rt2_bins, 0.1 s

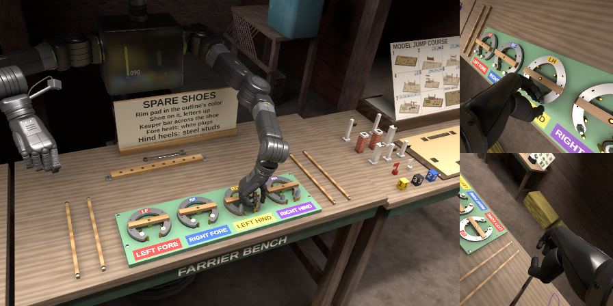R 524 -357 301, 0 1 -100, 94 35 0, 10, tips 17 29 106, 17 65 108, 7 43 74, -10 40 66, -22 39 59. L 582 223 59, 16 34 -93, 42 83 38, 18, tips 15 -30 124, 23 -63 125, 6 -64 125, -10 -40 66, -22 -39 59. Base. Camera 1366 -294 920, -72 37 -59, 41 91 7

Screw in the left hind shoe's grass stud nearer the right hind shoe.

0 128 128 128 128 128 128 229 128 128 128 128 128 128 128 128 128 128 128 128 128 128 128 128 128 128 128 127 171 207 128 128 128 128 128 128 128 128 128 128 128 128 129 128 128 128 128 128
